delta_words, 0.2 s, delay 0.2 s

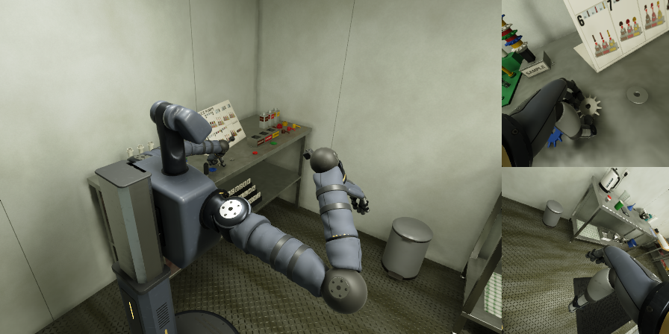R 289 529 741, 0 100 0, 93 0 37, 96, tips 15 -12 123, 21 106 124, 4 106 125, -13 107 122, -28 104 102. L -180 815 1601, 19 95 26, 81 0 -59, 19, tips 18 -23 106, 18 -70 106, 6 -44 71, -10 -40 63, -21 -40 56. Base. Camera 1613, 1 46 89, 100 -2 0

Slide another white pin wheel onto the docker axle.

R away 1t500500500 L up 5 tipaway 0 close 15t500481494i502518493m500500496r500500496l500500497 B500500500
